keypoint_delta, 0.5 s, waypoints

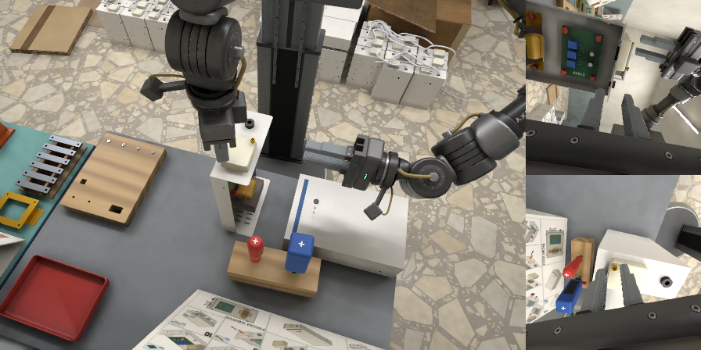R -69 482 336, -1 100 -2, -16 2 99, 20. L 91 534 365, -96 0 28, 0 -100 0, 26. Base. Camera 794, 0 86 51, 100 0 0

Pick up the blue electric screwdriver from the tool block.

R494472483455462392382481460 L500499501500501500500501500
